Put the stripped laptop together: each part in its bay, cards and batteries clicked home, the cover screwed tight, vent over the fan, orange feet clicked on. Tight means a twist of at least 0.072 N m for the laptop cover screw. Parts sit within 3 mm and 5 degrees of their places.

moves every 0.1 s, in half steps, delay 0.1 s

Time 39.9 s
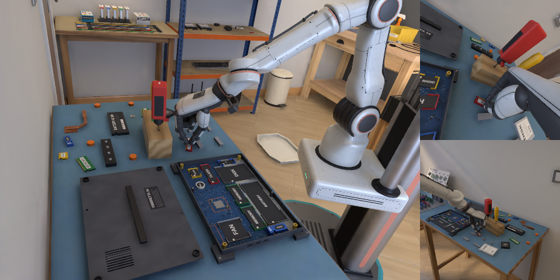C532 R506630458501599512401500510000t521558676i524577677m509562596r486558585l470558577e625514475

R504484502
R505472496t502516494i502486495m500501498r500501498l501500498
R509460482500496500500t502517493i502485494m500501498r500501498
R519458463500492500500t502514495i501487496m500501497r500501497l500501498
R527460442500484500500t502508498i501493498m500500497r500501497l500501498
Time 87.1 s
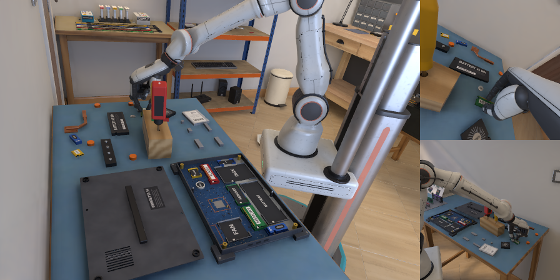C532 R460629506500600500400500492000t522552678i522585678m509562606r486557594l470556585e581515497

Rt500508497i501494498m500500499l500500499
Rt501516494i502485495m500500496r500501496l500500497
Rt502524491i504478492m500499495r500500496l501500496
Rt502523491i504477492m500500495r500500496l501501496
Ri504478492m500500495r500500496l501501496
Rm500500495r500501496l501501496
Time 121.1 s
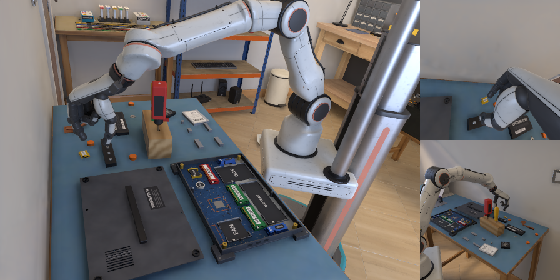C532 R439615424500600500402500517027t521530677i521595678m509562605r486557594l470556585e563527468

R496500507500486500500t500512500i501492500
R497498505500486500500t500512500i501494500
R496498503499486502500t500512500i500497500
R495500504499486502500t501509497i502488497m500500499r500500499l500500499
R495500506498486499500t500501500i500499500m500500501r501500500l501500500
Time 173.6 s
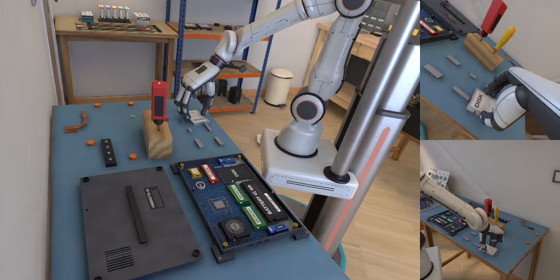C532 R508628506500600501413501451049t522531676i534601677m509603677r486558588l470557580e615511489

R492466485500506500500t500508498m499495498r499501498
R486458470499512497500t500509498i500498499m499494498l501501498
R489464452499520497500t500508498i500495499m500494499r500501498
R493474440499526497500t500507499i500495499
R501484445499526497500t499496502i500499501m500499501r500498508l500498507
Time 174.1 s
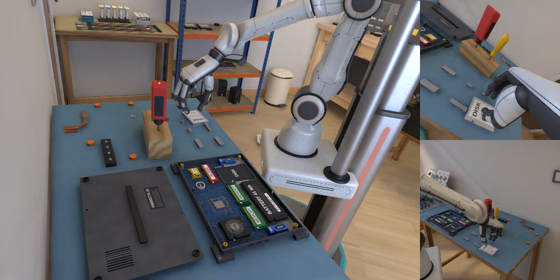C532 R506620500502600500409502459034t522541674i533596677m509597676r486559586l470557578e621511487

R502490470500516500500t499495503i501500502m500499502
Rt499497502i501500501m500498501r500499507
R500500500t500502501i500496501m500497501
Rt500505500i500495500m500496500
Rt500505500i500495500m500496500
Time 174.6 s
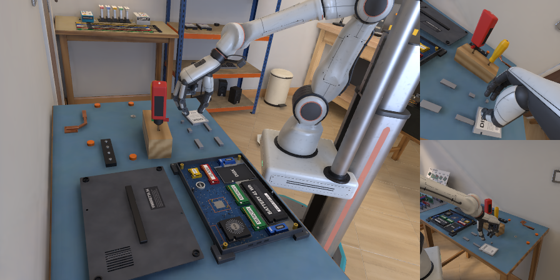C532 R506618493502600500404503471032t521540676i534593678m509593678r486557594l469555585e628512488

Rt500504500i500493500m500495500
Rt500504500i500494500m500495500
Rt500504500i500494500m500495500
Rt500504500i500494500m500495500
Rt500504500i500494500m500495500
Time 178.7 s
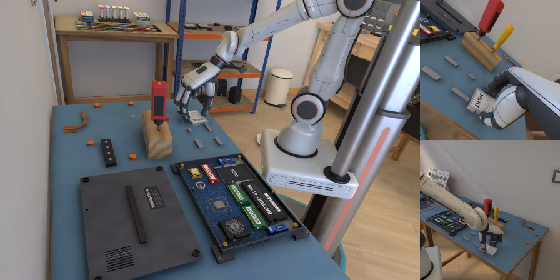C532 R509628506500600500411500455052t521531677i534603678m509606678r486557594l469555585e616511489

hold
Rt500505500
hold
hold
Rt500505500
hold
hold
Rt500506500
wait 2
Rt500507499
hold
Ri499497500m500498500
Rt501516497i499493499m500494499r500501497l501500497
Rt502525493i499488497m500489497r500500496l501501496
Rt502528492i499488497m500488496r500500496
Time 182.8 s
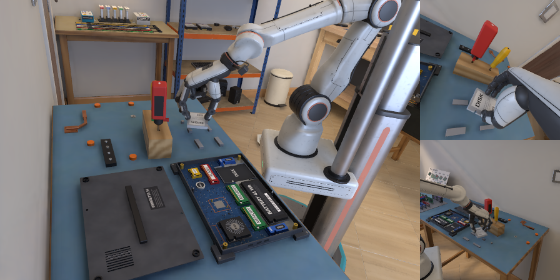C532 R511614475502600501400502507047t520535677i533600678m509606678r486560580l469560572e639516498

R522494448504534502500
R527496444504538502500
R529496439504542502500
R534498434503544504500
R536502433503546504500
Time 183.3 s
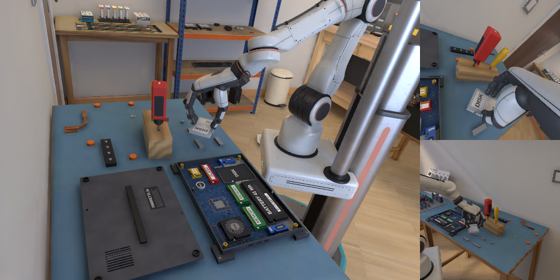C532 R517613461499600504408498540047t520535677i533600678m509606678r486560580l469560572e630514506

R540506435502546501500
R543510434498546499500
R546512432496546498500
R546516432495546497500
R550520429493544496500
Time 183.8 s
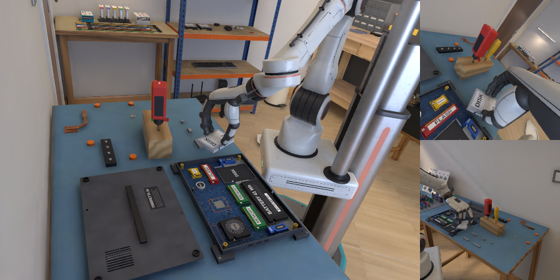C532 R528614443496600505434493574047t520535677i533600678m509606678r486560580l469560572e612510495

R551524432494540495500
R550528438493536492500
R538532452493526492500
R526532471494514495500
R515520488
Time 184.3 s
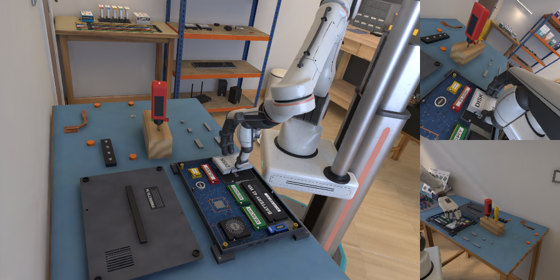C532 R540620425498600502463497593047t520535677i533600678m509606678r486560580l469560572e602512477

hold
hold
hold
R500504500499502497500
R500510500500504500500
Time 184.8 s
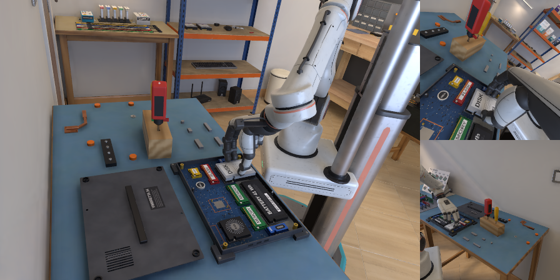C532 R542623423500600500465499594047t520535677i533600678m509606678r486560580l469560572e601512476

R500512500500504500500
R502508501500504500500
R502510501
R502512501
R501512503
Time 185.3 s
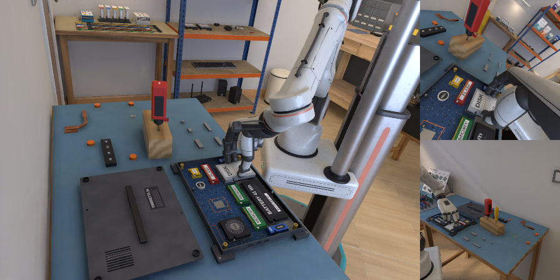C532 R542624423499600501468499595047t519535677i534600677m509606678r486560580l469560572e600513474

R500508504
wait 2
R501504503t503524494i499491498m500488497l501499501
R501502503t503511497i500497499m500493498r500498503l501499502
Rt502497499i500503500m500498499r500497509l501498506
R501500503t501492500i500505501m500499500r500497512l501498507
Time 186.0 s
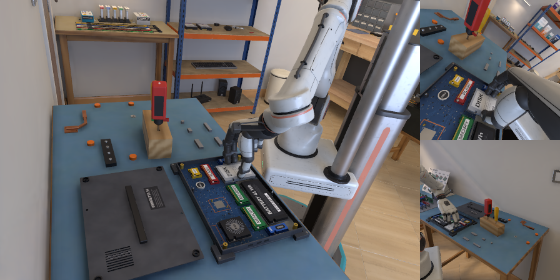C532 R542625423500600501468499595047t520535676i534600677m509606678r486559582l469559574e600513473

R501496503t501491500i500506501
R501492503t501491501i500505501m500500501r500500506l500499503
R499482502t501496500i500502500l500500502
R499474502t501500500i500500499l500500502
R499474502t500502500i500499500l500500502
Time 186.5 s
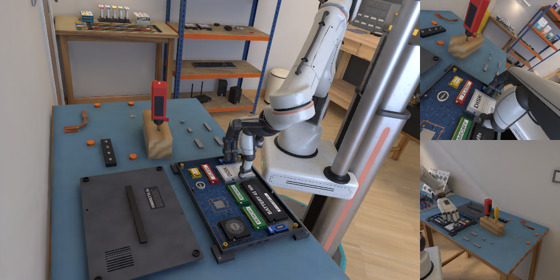C532 R542623423500600500468500595060t522525677i534607678m509605678r486557594l469557581e600513475

R501480503l500500502
R502488501
Rl501499502
hold
R499500502
hold
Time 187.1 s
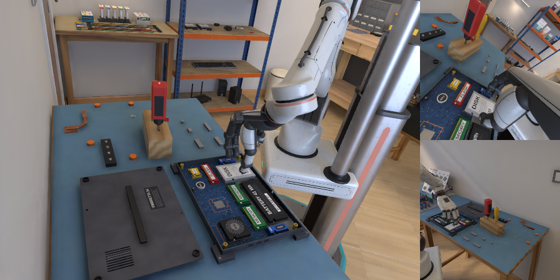C532 R542619423500600501468499595057t522527677i534606678m509605678r486557594l470556584e601512476

hold
hold
R499500502
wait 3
R491492527500496500500t500505500i500493500m500493500
R479484554500492500500t500511500i500488500m500488500
R465478577500486500500t500512500i500487500m500487500
R456478585500480500500t500511500i500493499m500494499
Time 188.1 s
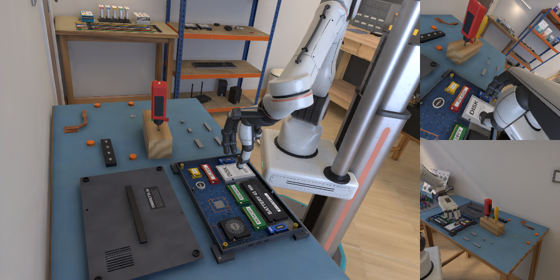C532 R540618428500600500465500594047t522531677i534600678m509599679r486557594l470556584e603511481

R447478590500476500500t500499500m500498499
R441478589502472501500t500508498i499493499m500494498r500500498l500500499
R433480587501470503500t500501500i500499500m500498500r499500500l501500500
R428482584501468503500t500507499i500499500m500498500r500500499
R423484580503466504500t501518495i499493498m499493497r500501497l500501497
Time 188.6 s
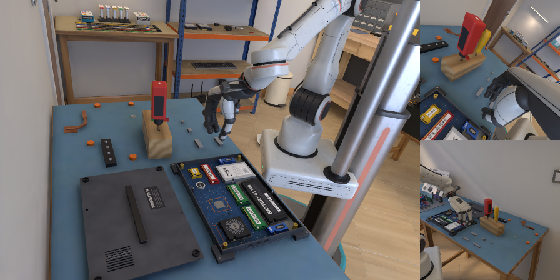C532 R525612451501600499444502583024t522543676i533588677m509589677r486557593l470556584e614511496

R419486575503464504500t499500500i500501500m499500500r500500501l500500501
R415488569503464504500t500507498i500496499m500496499r500500498l500500499
R411488564502464505500t499489503i501505501m501505502r500500502l500499502
R407490558500464504500i501502501
R408494552500462504500
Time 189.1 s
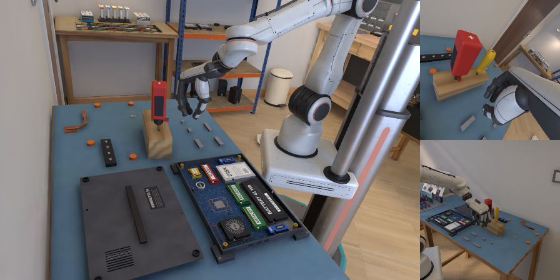C532 R503609470502600499420502560015t522550674i533587677m509586676r486557592l470556583e620511497

R404496547502462505500
R404498543502464505500
R401500539500464504500
R397500535499462506500
R392502530499462506500
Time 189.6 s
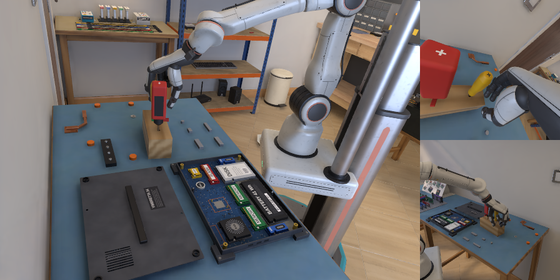C532 R478609482503600500404503529026t521543676i534590678m509590677r486557594l469555584e606510491

R392504526500464504500
R391506520500464504500
R390510513498466504500
R391512507498466504500
R391514498497468505500
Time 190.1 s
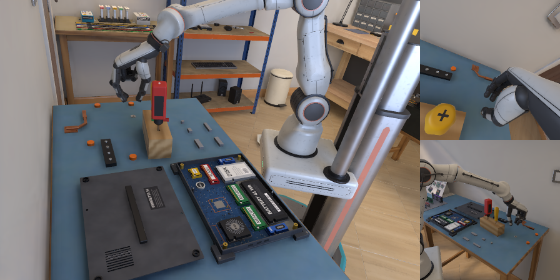C532 R449611488503600500400503494026t521543676i534590678m509590677r486557594l469555584e579516492

R392518492497470505500
R395522486498472504500
R404524482498476504500
R416528479498480504500
R438532481498486504500
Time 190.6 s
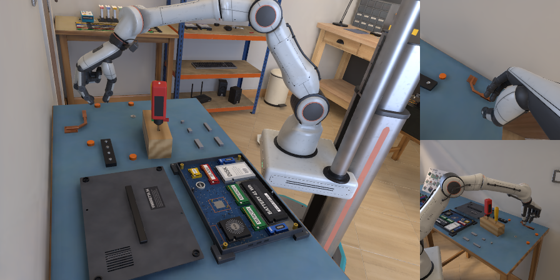C532 R421616486503600501405503468026t521543676i534590678m509590677r486557594l469555584e550533495

R461532484498492504500
R482520491
hold
hold
hold
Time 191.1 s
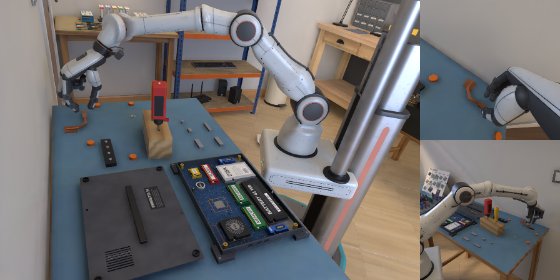C532 R411623483502600500408502461026t521543676i534590678m509590677r486557594l469555584e541543495

hold
hold
hold
R503498499
hold
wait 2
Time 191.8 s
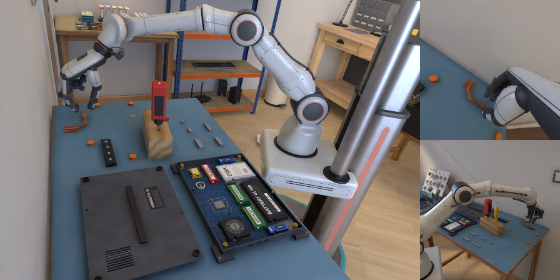C532 R411623483501600500408501461026t521543676i534590678m509590677r486557594l469555584e541543495

R500512500499500502500
R500526500
R502530501
R502522501501498503500
R502516501
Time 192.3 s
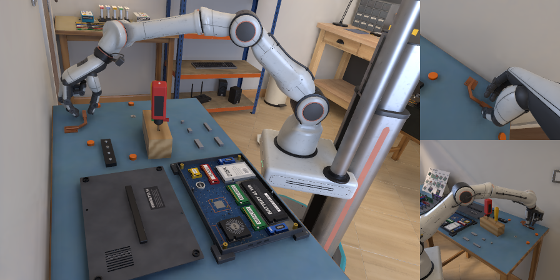C532 R410628483501600500408500461026t521543676i534590678m509590677r486557594l469555584e540543495

R502512501
hold
R502500501
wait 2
Rt500504500i500495500m500496500
hold
Ri500495500m500496500
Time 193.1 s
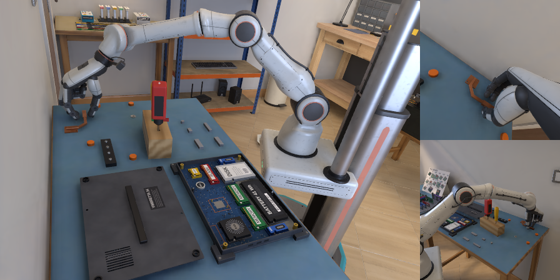C532 R410630483500600500408500460025t521543676i534589678m509590677r486557594l469555584e540544495

Rt500505500i500495500m500496500
Rt500505500i500495500m500496500
Rt500506500i500495500m500496500
Rt500507499i500495500m500496500
Rt500508499i500495500m500496500
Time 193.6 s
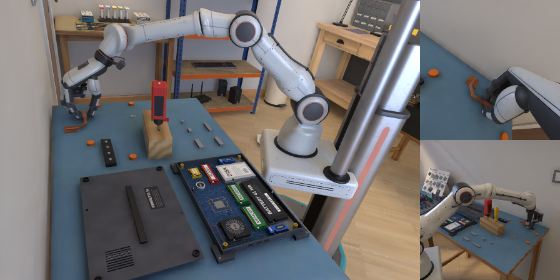C532 R411630483500600500408500460015t521545677i534581678m509583677r486557594l469555584e540544495

Rt500508499m500496500
Rt500502499i499500499m500496500
Ri499500499m500495500
Rt501509498i499495499m499499499
Rt502519495i498490498m499496497r500500497l501501497
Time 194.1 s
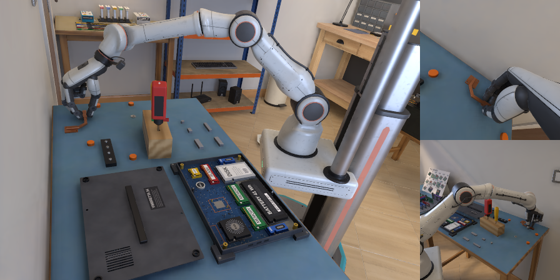C532 R410630483500600500408500460010t521547677i534579678m509578678r486557594l469555584e540544495

Rt503528491i497487496m499492495r500500496l501501496
Rt503529490i497486495m499490495r500500496
Ri497486494r500500496l501501496
Rm499490495r500500496
Rr500501496l501501497
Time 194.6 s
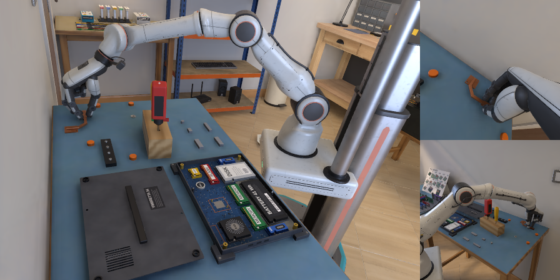C532 R410630483500600500408500460007t521549677i534577679m508577677r486557589l470556580e540544495

Rr500501496l500501497
R502500501
R502496501r500501496l500501497
R502488501
R502478501500500500500r499501497l500501497
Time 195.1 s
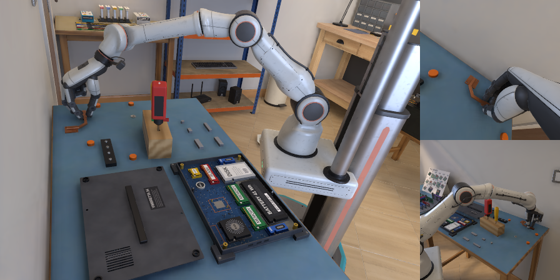C532 R410630483500600500408500460006t521549677i534577678m508577677r486558583l470558575e540544495

R503474504500498500500
R504478506500490500500r499502498
R503488511500482500500
R504498509498476499500
R504504506498470499500
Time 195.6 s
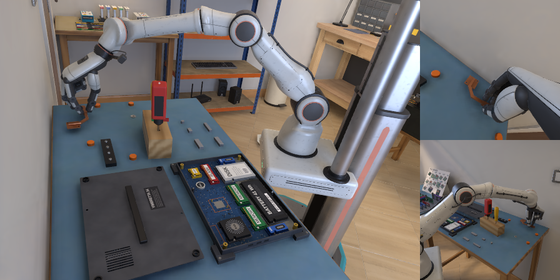C532 R411625484500600501411500454006t521549677i534577678m508577677r486560580l469559573e540544496

R503506504500468500500
R503506504500468500500
R503506504498470499500
R503510504498476499500
R503518504498486499500i496485494m500490496r500501499
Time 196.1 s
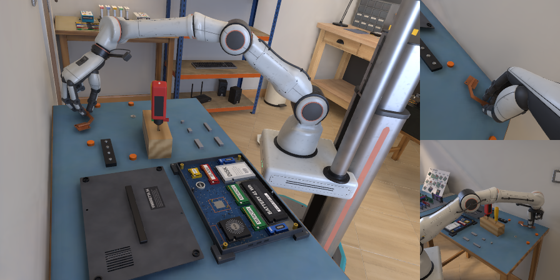C532 R411627485500600501428500431006t521549677i534577678m508577677r485560580l469559572e534553500

R504516502498494499500
hold
R502502501
hold
hold
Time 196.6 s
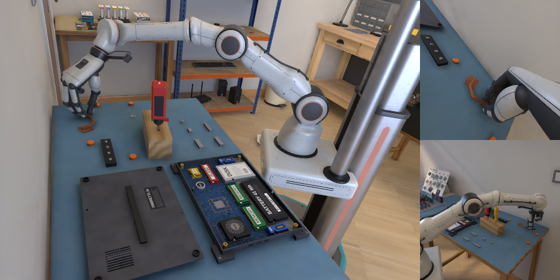C532 R411630486500600500433500426006t521550677i533577678m509578677r486561579l469559572e532557501

Rt502514496i499492497m499495498
Rt500499500i500499500m500499500
Ri500501500m500501500
Rt500499500i499502500m500502500
Rt500499500i499502500m500503500
Rt500498500i500503500m500503500
Rt500492500i500511500m500510500r500500504l501498504
Rt501490499r500499506l500498504
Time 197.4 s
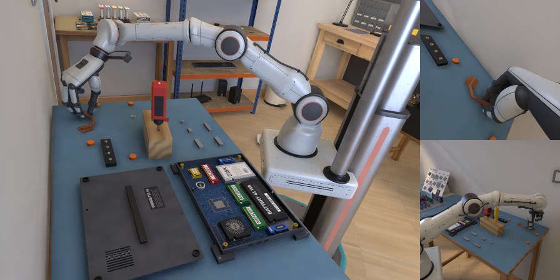C532 R411630486500600500433500426012t521547677i533580679m509581678r486561579l469559572e532557501

Rt501490499r500495507l501497508
Rt501492499i501504499r500497508l501498506
Rt500498500i501504500r500500505l500500505
Rt500504501r500501505l500500502
Ri500501500r500500504l501500503
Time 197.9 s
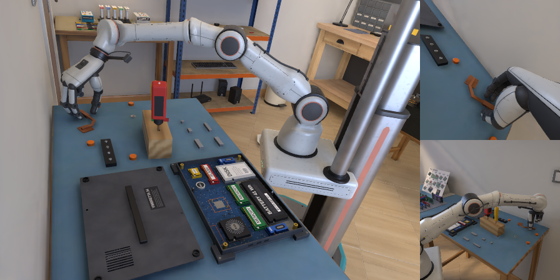C532 R411630486500600500433500426032t522537676i534590678m509590678r486557590l469556581e532557501

Rt500505500i500499500l501499503
Rt500508498i499496499m500497499r500500501l501500501
Rt501515496i499492498m499494498r500500496l500501497
R503498499t501518495i499491498m499492497l501501496
R502492501t501512497i499494499m500495498r500500496l501501496
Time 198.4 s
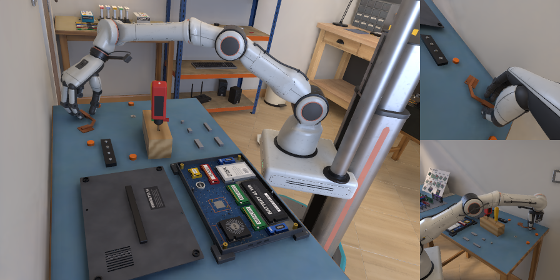C532 R411630486501600500433500426021t522545675i533588677m509587677r486557593l470556583e531557501

R502484501t499491503i501506502m501506502r500500503l500500503
R502478501t499486504i501509502m501508503r500500503l500500502
R504472497500504500500t499487504i501507502m500507503
R505468491500514500500t500496501m500502501r500500502l500499502
R507472486500524500500t500501500
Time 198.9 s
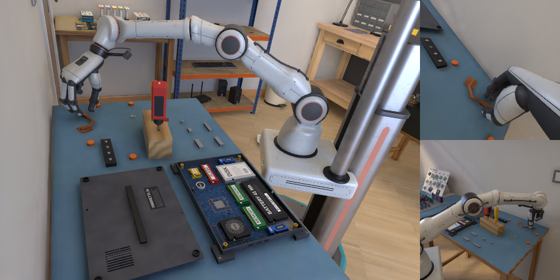C532 R411626485500600500432500427027t521542677i534591678m509591678r486557592l470556583e532556501

R508478484500532500500
R508486484502536501500
R508490484502538501500
R508492484501538503500
R507492486501538503500
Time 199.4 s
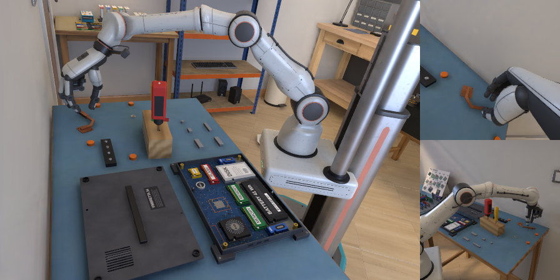C532 R413622481501600500414500450026t521543677i534590678m509591678r486557594l469555585e541543496

R507492486500538500500
R507494486500538500500
R507494486502538501500
R507494486502538501500
R507494486503538499500
